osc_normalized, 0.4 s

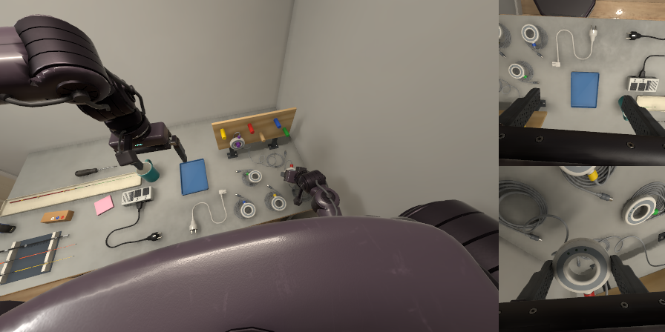R 414 -274 954, 53 -3 -85, 32 93 17, 74. L 408 175 1243, 0 0 -100, 0 100 0, 110. Camera 119 -14 1639, 49 -10 -87, -21 -98 0

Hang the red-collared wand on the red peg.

[0.252, 0.321, 0.212, 0.023, -0.460, 0.009, -0.17, 0.000, 0.003, -0.001, 0.000, 0.000, 0.000, -1.00]
